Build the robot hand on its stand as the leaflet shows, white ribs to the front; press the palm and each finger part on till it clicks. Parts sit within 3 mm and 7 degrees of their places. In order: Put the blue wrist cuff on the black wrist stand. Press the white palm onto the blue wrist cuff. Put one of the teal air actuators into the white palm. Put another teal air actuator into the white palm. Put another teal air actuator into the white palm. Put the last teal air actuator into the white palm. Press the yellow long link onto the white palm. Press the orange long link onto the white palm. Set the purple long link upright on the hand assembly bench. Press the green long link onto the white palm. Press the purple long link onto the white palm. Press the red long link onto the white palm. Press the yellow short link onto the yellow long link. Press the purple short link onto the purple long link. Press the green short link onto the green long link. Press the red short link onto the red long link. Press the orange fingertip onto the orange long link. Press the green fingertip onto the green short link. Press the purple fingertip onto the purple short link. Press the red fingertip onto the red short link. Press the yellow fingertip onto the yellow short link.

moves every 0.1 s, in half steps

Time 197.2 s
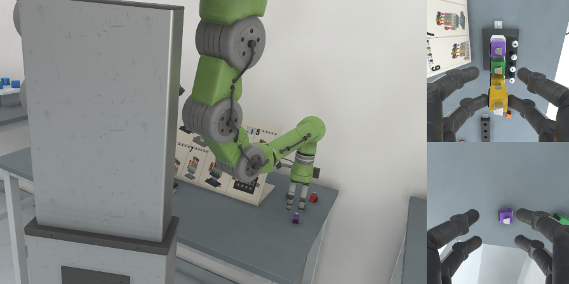C521 R581651525500600500529500596042t519471646i518529647m482529646r482471646e525593471 L461606572500600499453499412043t518529646i518471646m482483644r482517644e429558504

R493552515500496500500 L496512501498498499500
R494564517 L496512501
R496560511 L498512499
R497544503 L499512497
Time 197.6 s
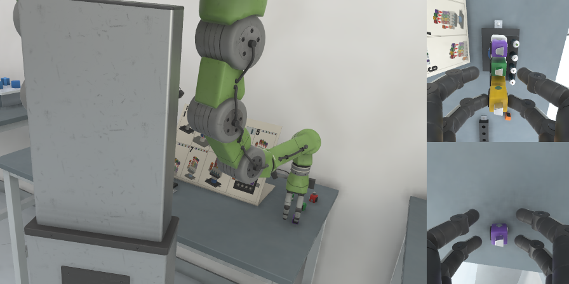C521 R580663528499600499527501596042t519471646i518529647m482529646r482471646e526595473 L460609573500600498454498411043t518529646i518471646m482483644r482517644e429560505

R499522497 L499510496
L497516495
L496520499
L498518499
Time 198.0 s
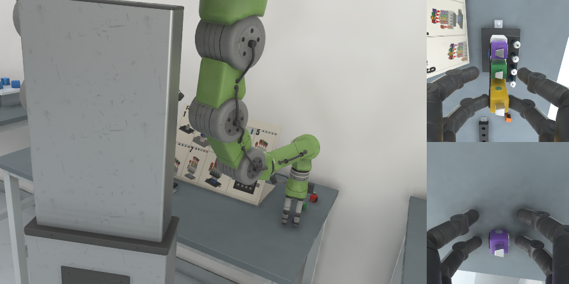C521 R580666528499600500527500596042t519471646i518529647m482529646r482471646e526596473 L460611573500600498454498411043t518529646i518471646m482484644r482517643e429561504

L499524497
L499526497
L499526497
L499524497
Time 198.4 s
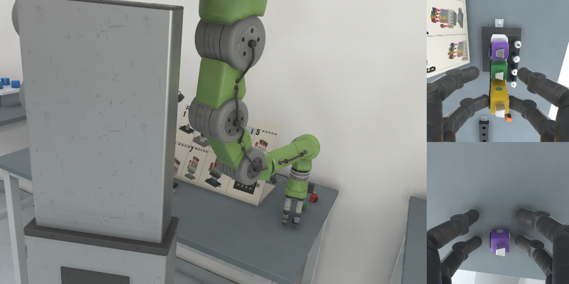C521 R580665528500600500527500596042t519471646i518529647m482529646r482471646e526596473 L460612573499600499454499411043t518529646i518471646m482484643r482517642e429561505

L499514497
L497504497
L497494497
L497488497
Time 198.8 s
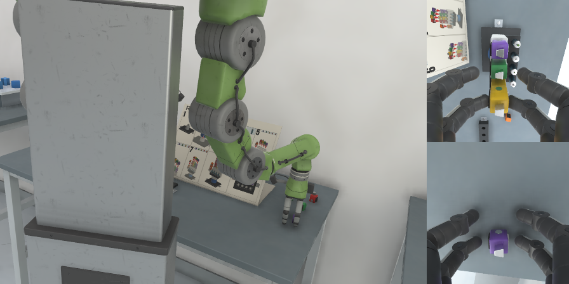C521 R580666528500600500527500596042t519471646i518529647m482529646r482471646e526596473 L460611573499600498454498411043t518529646i518471646m482484643r482518643e429561504

hold
L499490497
hold
hold
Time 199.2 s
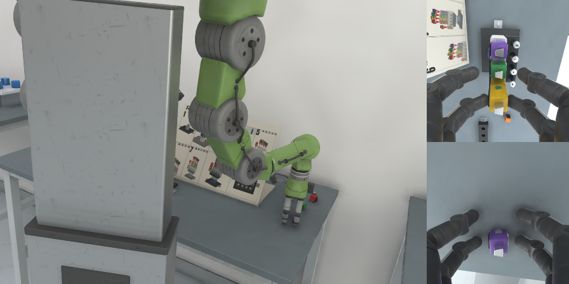C521 R580666528500600500527500596042t519471646i518529647m482529646r482471646e526596473 L460611573500600498454498411043t518529646i518471646m482483644r482517644e429560504

Rm500491500r500509500 Lm500520491
Rm500483497r500517497
Rm500479493r500521493
Rm500480492r500520492
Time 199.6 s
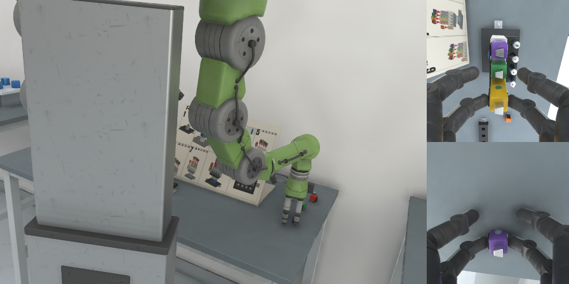C521 R580666528500600500527500596042t519471646i518529647m482518645r482482645e526596473 L460611573500600498454498411043t518529646i518471646m482483644r482517644e429560504

Rm500480491r500520491
hold
L499494497
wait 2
R496480499500498500500 L499496497m500510496r500490496
R491460501500494500500 Lm500501500r500499500
